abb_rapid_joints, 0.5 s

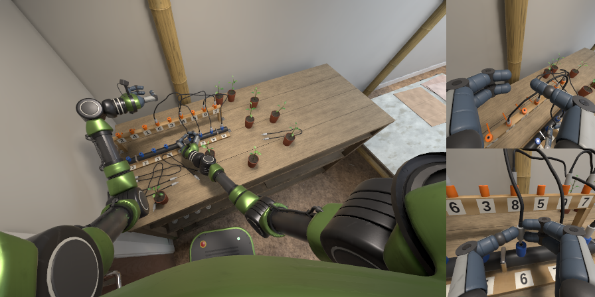R joints -33 12 65 116 -14 -30, 661 110 955, 99 10 -8, 11 -99 11, 5, tips 0 -12 129, 12 11 130, -12 11 131. L joints 18 24 97 74 -90 43, 728 234 1203, 88 -36 -31, -38 -93 0, 28, tips 0 23 129, 12 -22 131, -12 -22 130. Torso joints 718. Base. Camera 101 -7 1707, 50 -7 -86, -13 -99 0
T_ROB_R: MoveAbsJ [-33.3,11.6,64.7,115.7,-13.7,-29.6], vmax, fine, tool0;
T_ROB_R: g_MoveTo 5.4;
T_ROB_R: Set_thumb [0.0,-11.6,128.8];
T_ROB_R: Set_index [11.5,11.0,130.3];
T_ROB_R: Set_middle [-11.5,10.8,131.5];
T_ROB_L: MoveAbsJ [18.4,23.9,96.8,74.0,-90.3,43.2], vmax, fine, tool0;
T_ROB_L: g_MoveTo 27.6;
T_ROB_L: Set_thumb [0.0,23.0,129.5];
T_ROB_L: Set_index [11.5,-21.7,130.7];
T_ROB_L: Set_middle [-11.5,-21.7,130.4];
Set_torso [717.7];
Set_base [0.0,0.0,0.0];

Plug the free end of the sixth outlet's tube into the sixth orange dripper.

T_ROB_R: MoveAbsJ [-33.3,12.2,62.5,119.8,-13.7,-33.2], vmax, fine, tool0;
T_ROB_R: g_MoveTo 0.0;
T_ROB_R: Set_thumb [0.0,-8.2,127.3];
T_ROB_R: Set_index [11.5,7.8,128.4];
T_ROB_R: Set_middle [-11.5,6.0,128.7];
T_ROB_L: MoveAbsJ [18.4,24.0,96.7,74.0,-90.3,43.2], vmax, fine, tool0;
T_ROB_L: Set_thumb [0.0,23.6,129.3];
T_ROB_L: Set_index [11.5,-21.6,130.8];
T_ROB_L: Set_middle [-11.5,-22.0,130.5];
Set_base [0.0,0.1,0.0];
